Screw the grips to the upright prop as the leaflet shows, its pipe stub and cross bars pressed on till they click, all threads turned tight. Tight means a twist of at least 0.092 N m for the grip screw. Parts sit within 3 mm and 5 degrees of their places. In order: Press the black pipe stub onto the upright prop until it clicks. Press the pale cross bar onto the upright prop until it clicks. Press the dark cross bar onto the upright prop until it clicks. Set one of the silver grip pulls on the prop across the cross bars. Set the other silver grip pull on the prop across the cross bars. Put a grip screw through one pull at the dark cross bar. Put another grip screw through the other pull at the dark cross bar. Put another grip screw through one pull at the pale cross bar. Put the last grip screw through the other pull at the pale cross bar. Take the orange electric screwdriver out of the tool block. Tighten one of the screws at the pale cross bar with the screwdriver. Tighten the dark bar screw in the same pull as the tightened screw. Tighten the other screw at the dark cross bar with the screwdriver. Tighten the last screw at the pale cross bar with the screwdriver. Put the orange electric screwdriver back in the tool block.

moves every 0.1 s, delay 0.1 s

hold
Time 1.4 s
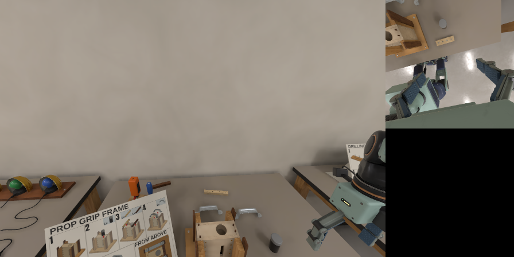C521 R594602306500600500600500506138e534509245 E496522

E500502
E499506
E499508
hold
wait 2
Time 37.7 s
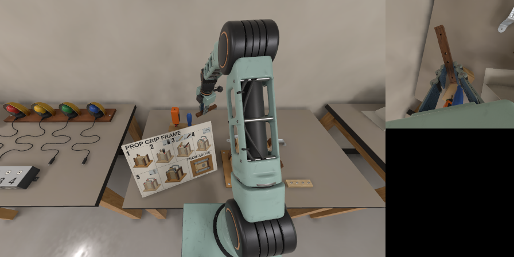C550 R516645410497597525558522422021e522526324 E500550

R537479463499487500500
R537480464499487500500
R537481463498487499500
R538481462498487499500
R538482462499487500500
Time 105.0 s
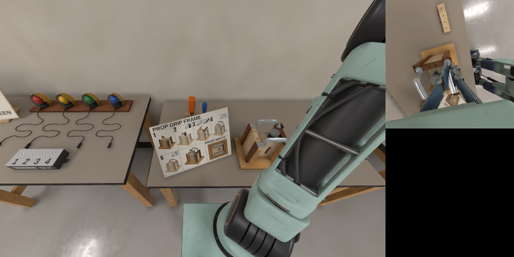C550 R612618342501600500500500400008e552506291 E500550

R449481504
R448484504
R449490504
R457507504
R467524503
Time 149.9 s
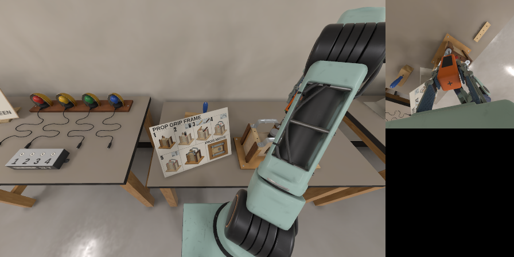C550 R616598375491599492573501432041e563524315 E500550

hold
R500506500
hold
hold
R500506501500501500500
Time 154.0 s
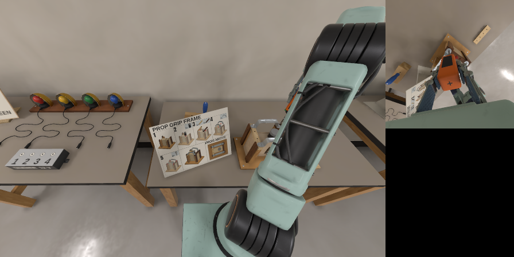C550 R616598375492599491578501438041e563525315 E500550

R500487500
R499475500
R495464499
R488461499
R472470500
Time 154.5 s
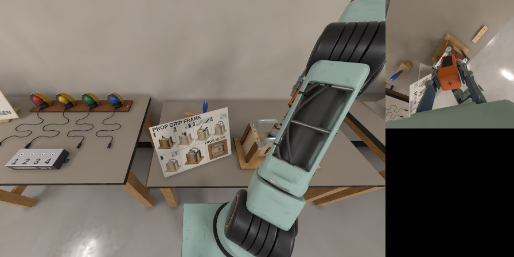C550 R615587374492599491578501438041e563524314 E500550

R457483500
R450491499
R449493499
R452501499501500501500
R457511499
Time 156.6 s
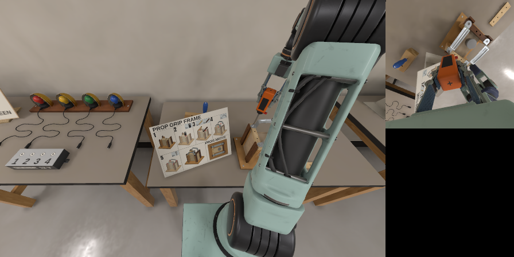C550 R580597375492599492578501437041e545511305 E500550

hold
hold
hold
R500506500
hold
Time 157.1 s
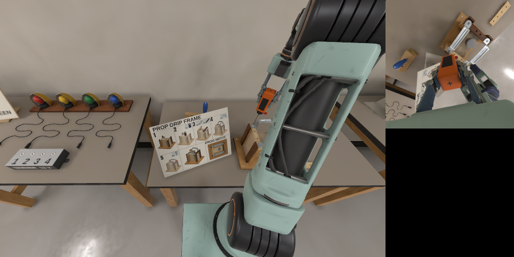C550 R580597375491599492578502437041e545511305 E500550

hold
hold
R499505500
R499506500499501500500
hold
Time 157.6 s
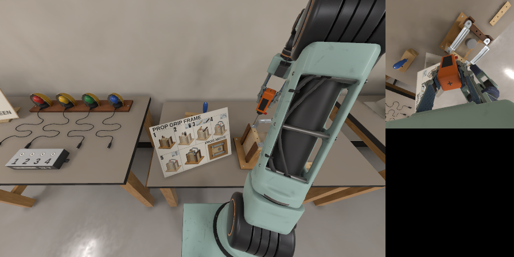C550 R580598375492599492577501437041e545511305 E500550

hold
hold
hold
R500506500
hold
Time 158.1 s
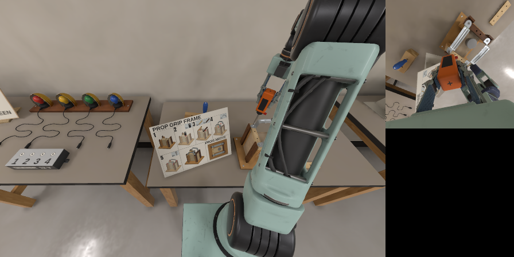C550 R580598375492599492577501436041e545511305 E500550

hold
R500505500500501500500
hold
R500505500
R500505500
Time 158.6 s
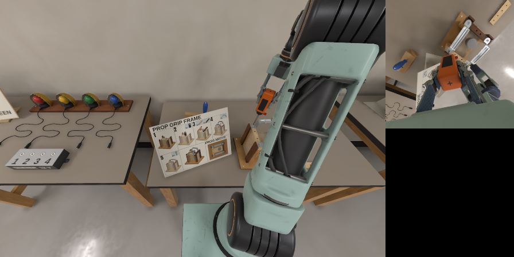C550 R580598375491599492577501436041e545511305 E500550

R500506500
hold
hold
hold
R500505500500501501500
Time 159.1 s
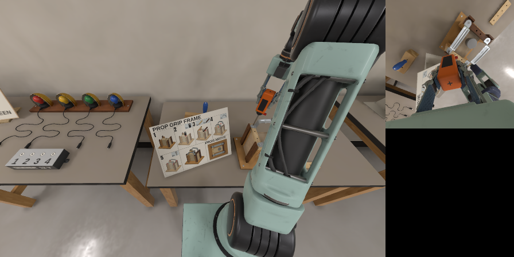C550 R580599375492599492577501436041e545511305 E500550

hold
R500505500
R499505500
R499505500
R499505500
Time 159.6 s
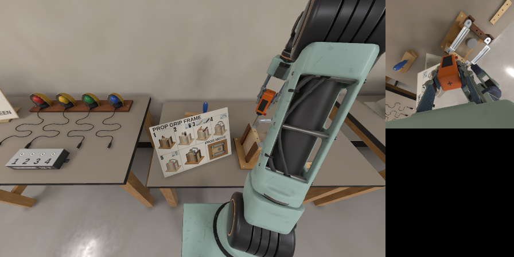C550 R580599375491599492576502435041e545511305 E500550

R499505500
R499506500500501500500
hold
hold
hold
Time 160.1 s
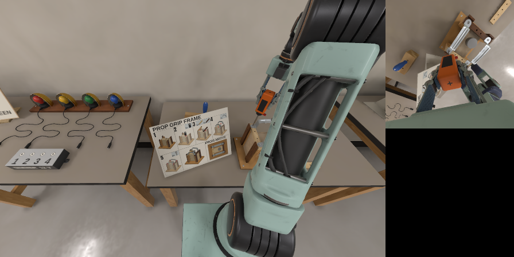C550 R580599375491599492576501435041e545511305 E500550

hold
R500505500
hold
R500506500499501500500
hold
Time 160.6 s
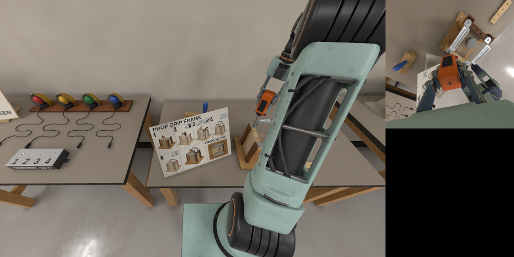C550 R580600375491599492576502435041e545511305 E500550

hold
hold
hold
R500506500
hold
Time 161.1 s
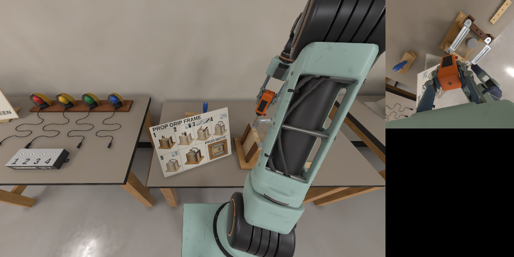C550 R580600375492599492576501435041e545511305 E500550

hold
hold
R500505500500503501500
R500500501500500500500
hold
hold
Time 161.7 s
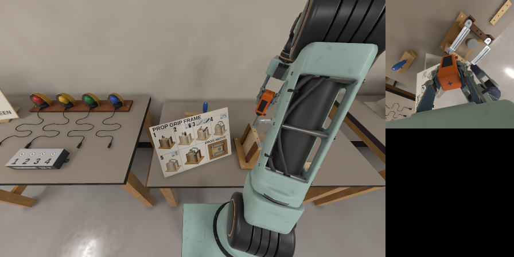C550 R580600375492599491577501437041e545511305 E500550

hold
hold
hold
R500499500500498500500
R500499500500494500500
R500498500500494500500
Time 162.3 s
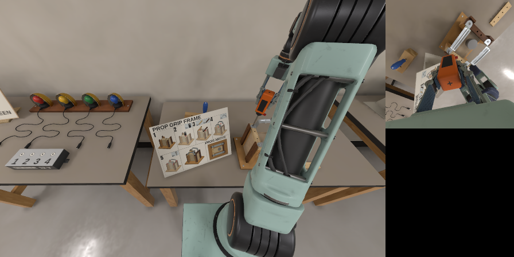C550 R580600375492599491580501440041e545511305 E500550

R500496500
R500495500
R500494500
R500495500
hold
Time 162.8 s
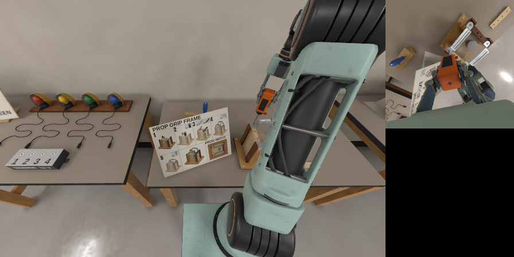C550 R580598375492599491581501442041e545511305 E500550

hold
R500486500
R497472502501501500500
R487461507501505500500
R475461514500509500500
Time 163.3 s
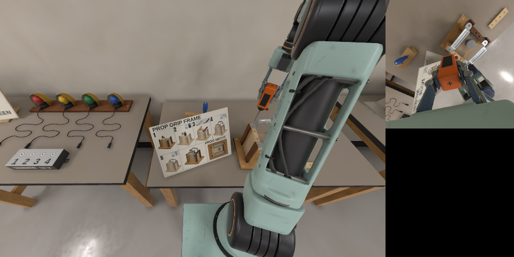C550 R578588376492599492579501439041e543510304 E500550

R464467521499513500500
R457477525500515500500
R454485527500517500500
R453490527500517501500
R453495528501517501500
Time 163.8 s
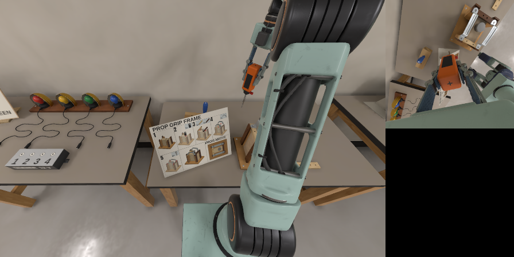C550 R558576388491599493562500421041e538512308 E500550

R452497529501518501500
R451500528501518500500
R452503528501518500500
R452506528501518501500
R453508528501518501500
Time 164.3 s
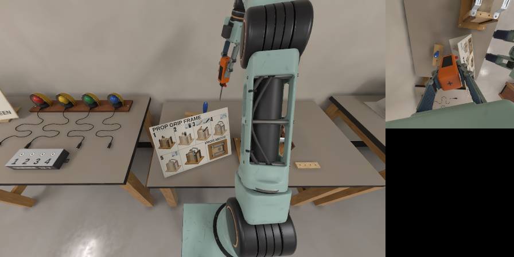C550 R532576403489599497532501405041e530519318 E500550

R453511528501517500500
R455515527501517500500
R458523525501516501500
R462531523500514501500
R469539519500512500500
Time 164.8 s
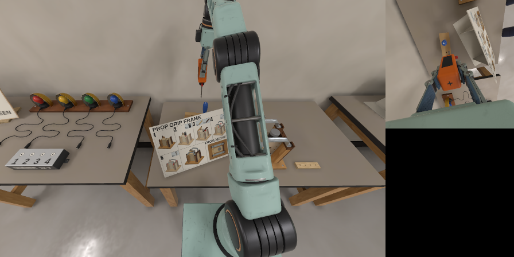C550 R506588419489599501499501400041e518536332 E500550

R476545515501509500500
R483550510501507501500
R489552507501505501500
R494551504
R497547502500501500500
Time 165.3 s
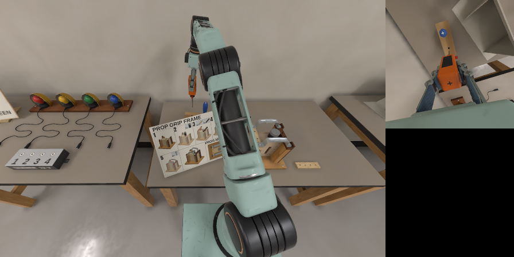C550 R497613424488599503487501401041e513542335 E500550

R499536500
R500523500
R501509499501500500500
hold
hold
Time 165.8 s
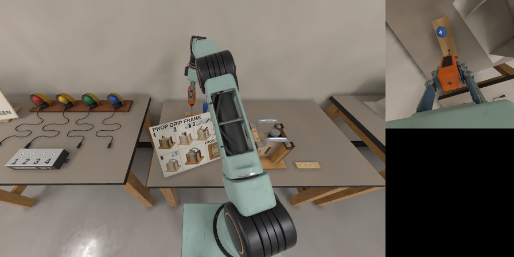C550 R496627425488599503487501401041e511544336 E500550

R500498500
hold
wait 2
R500501500
R500503500
R500504499500499499500
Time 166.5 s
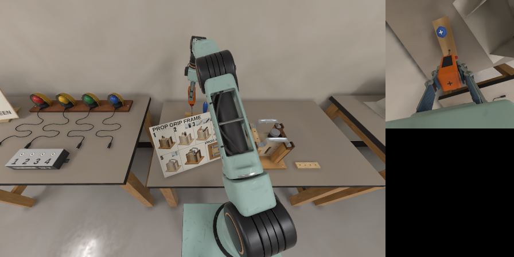C550 R496627425488599503487501401041e511544336 E500550

R500504499
R500504500
R501505500
R501505500
R500504500
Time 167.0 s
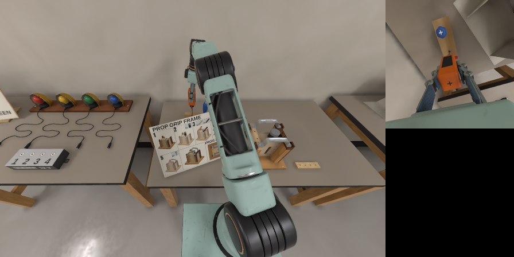C550 R496630425489599503488502401041e511545336 E500550

R500504500
R500504500
R500504500
R500504500
R500505500
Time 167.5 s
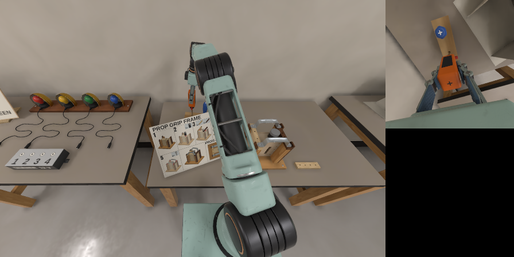C550 R496633425489599503488501401041e511546337 E500550

R500504500
R500504500
R500504500
R500504500
R500504500
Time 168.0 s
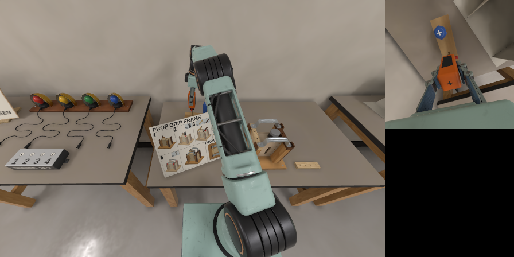C550 R496637425489599503488501401041e511547337 E500550

R500504500
R500504500
R500504500
R500505500
R500505500
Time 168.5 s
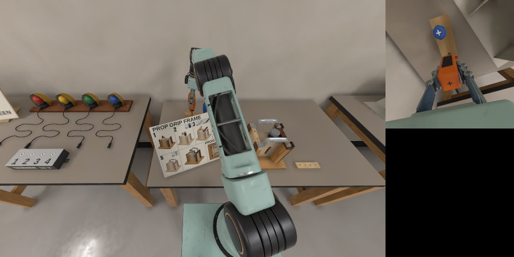C550 R496639425489599503488501401041e510548337 E500550

R501504500
R501504500
R500504500
R500504500
R500504500
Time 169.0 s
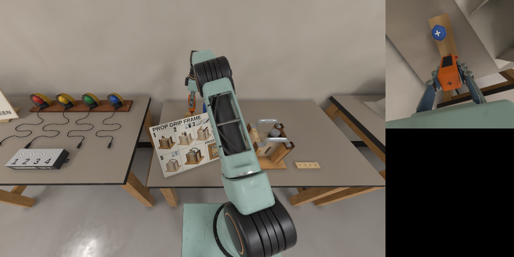C550 R496642425489599503487501401041e510549338 E500550

R500504500
R500504500
R500504500
R500504500
hold
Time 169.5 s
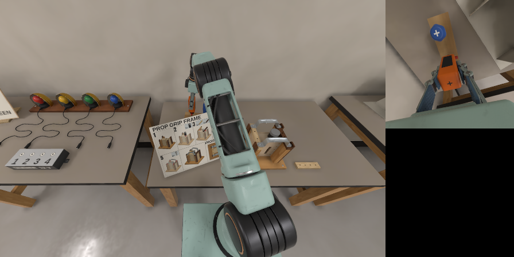C550 R496645425489599503488501401041e510550338 E500550

hold
R500502500500500500539
hold
R500501500
hold
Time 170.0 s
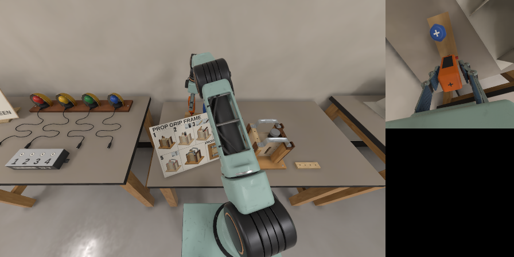C550 R496646425489599503487501401061e510550339 E500550

hold
hold
R500495500
R500485500
R500472500
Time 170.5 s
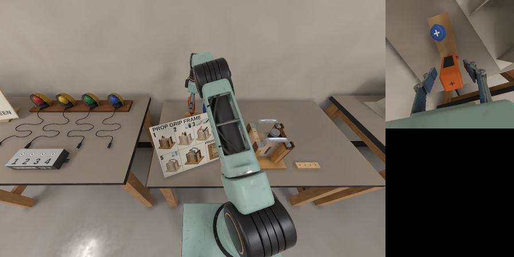C550 R496644425489599503488501401080e510550339 E500550

R500462500
R500457500
R500455500
R500460500
R500469500
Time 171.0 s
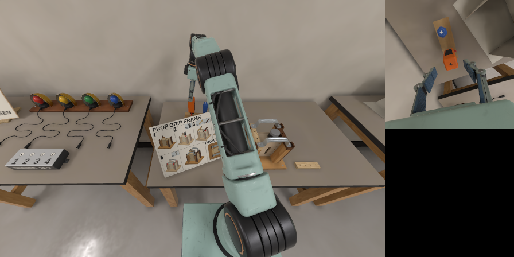C550 R496622425489599503487502401080e511544336 E500550

R500481500
R500492500
hold
hold
hold
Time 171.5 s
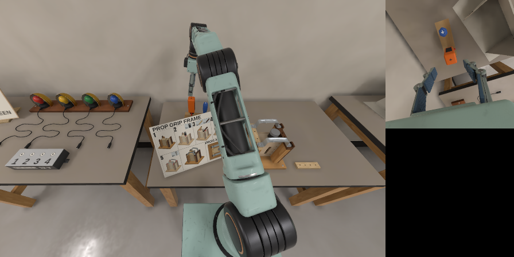C550 R496615425489599503488501401080e512543335 E500550

hold
hold
hold
hold
hold
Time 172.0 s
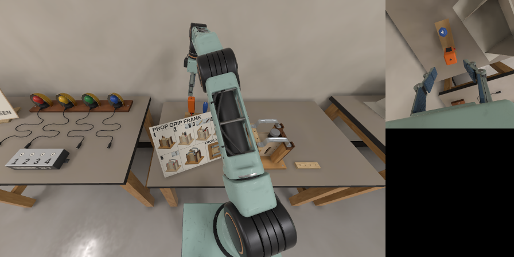C550 R496616425489599503488501401080e512543335 E500550

hold
hold
hold
hold
hold
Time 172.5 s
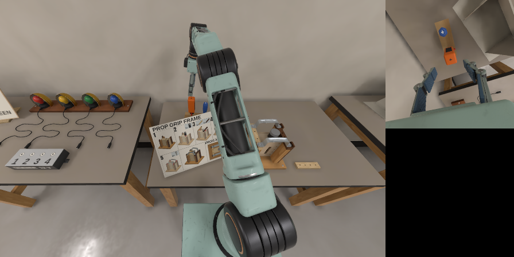C550 R496616425489599503488501401080e512543335 E500550

done
